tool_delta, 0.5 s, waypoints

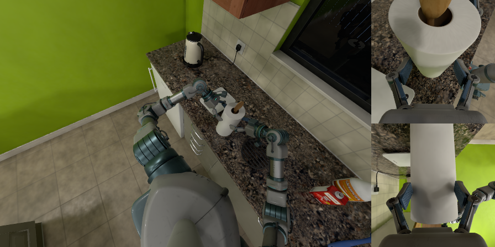R 281 684 365, -46 61 65, -81 1 -59, 81. L 216 688 422, 67 62 -40, -51 -1 -86, 81. Base. Camera 854, 0 89 46, 100 0 0

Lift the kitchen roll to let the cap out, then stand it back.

R439577562499499499499 L444536413499500501499 B500500500
